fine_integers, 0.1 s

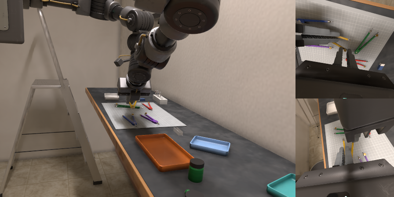R 488 -7 61, 21 72 -67, 96 -27 0, 5. L 533 22 68, 1 0 -100, 22 98 0, 14. Base. Camera 105 -786 257, 50 84 -21, 87 -50 6
48771,-718,6053,-19890,-15034,-8917,465,53267,2217,6823,3497,31160,-24,1389,0,0,0

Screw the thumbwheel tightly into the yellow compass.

48727,-759,6025,-19893,-15041,-8920,0,53112,2251,6772,3540,31206,-76,1389,-6,0,-4
